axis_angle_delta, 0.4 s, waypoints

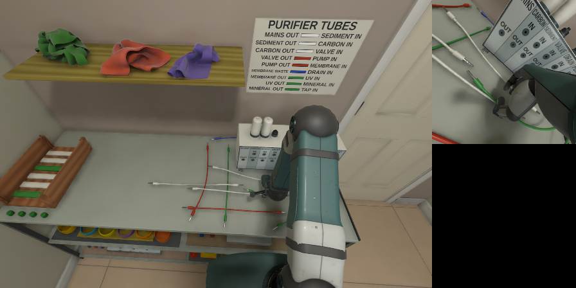R 501 -42 839, 1 -2 -100, 100 -10 1, 11, tips 18 29 107, 18 65 108, 6 43 74. Base. Head 2 48. Camera 19 176 1710, 67 2 -74, 4 -100 0

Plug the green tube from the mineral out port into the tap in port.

position: -1.6 4.3 -1.3; rotation: 0.70 -0.19 -0.69 18.4; gripper: 1.1; thumb: -0.1 -0.1 0.0; index: 0.0 -0.1 0.0; middle: 0.0 0.0 0.0
base: 0.0 0.0 0.0
